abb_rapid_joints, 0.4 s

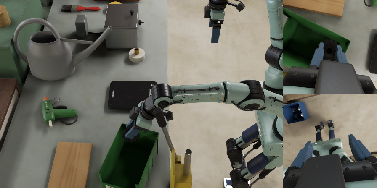R joints -28 3 10 79 -22 104 33, 275 -113 298, 0 0 -100, 0 -100 0, 94. L joints -2 35 -8 44 -10 61 -9, 597 298 161, 50 -1 -86, -1 -100 0, 31. Torso joints 296. Camera 499 1141 1262, 4 -68 -73, -100 -4 -2
T_ROB_R: MoveAbsJ [-28.1,3.2,10.4,78.6,-21.7,103.9,32.9], vmax, fine, tool0;
T_ROB_R: g_MoveTo 94.0;
T_ROB_L: MoveAbsJ [-1.9,35.5,-7.7,44.1,-10.4,61.3,-8.7], vmax, fine, tool0;
T_ROB_L: g_MoveTo 31.2;
Set_torso [295.7];

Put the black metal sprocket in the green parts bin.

T_ROB_L: MoveAbsJ [3.1,42.0,-7.2,43.2,-8.8,59.8,-11.6], vmax, fine, tool0;
T_ROB_L: g_MoveTo 0.2;
